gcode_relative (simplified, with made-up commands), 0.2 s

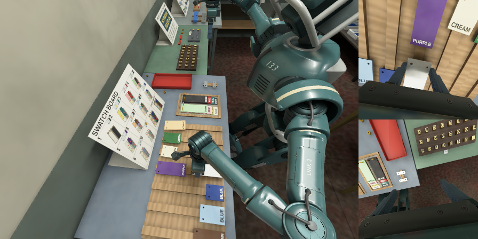R 333 -377 1088, 0 0 -100, -1 -100 0, 110. L 350 325 853, -1 0 -100, -1 -100 0, 57. Base. Camera 361 584 1515, 12 -60 -79, -99 -13 -5

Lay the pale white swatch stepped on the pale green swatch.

T2 G91 G1 X6.2 Y-27.6 Z16.1 A0.0 B0.0 C0.0 S46.1
